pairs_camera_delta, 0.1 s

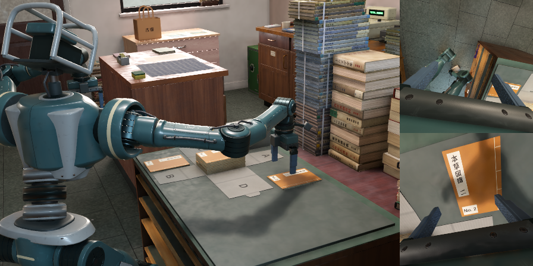R 292 108 1609, 4 94 34, 37 30 -88, 110. L -442 -90 1792, 5 94 34, 93 -16 32, 110. Base. Camera 726, -5 -94 -34

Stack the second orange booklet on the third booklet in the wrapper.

R: position x=+28 y=+16 z=-10 rotation rx=+0.0 ry=+0.3 rz=-0.3 | base forward=+0 left=+0 turn_left=+0.0
